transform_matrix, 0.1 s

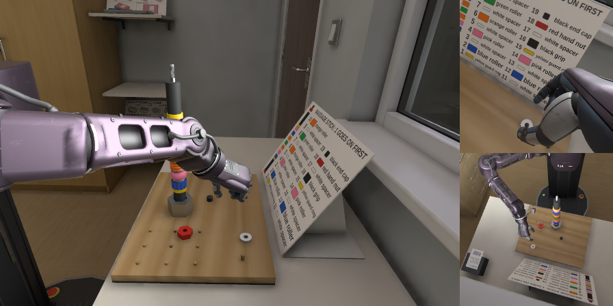R 548 -162 151, 1 39 -92, 100 -4 0, 25, tips 13 13 104, 12 65 105, 5 37 62, -9 34 55, -18 33 50. Base. Camera 450 -653 472, 17 90 -41, 98 -17 2
matrix: 0.041 0.999 0.013 0.548 0.921 -0.043 0.386 -0.162 0.387 -0.004 -0.922 0.151; gripper: 0.025; thumb: 0.013 0.013 0.104; index: 0.012 0.065 0.105; middle: 0.005 0.037 0.062; ring: -0.009 0.034 0.055; little: -0.018 0.033 0.050
base: 0.000 0.000 0.000

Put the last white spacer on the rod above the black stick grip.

matrix: 0.120 0.992 0.049 0.569 0.914 -0.129 0.385 -0.178 0.388 -0.002 -0.921 0.102; middle: 0.006 0.036 0.062
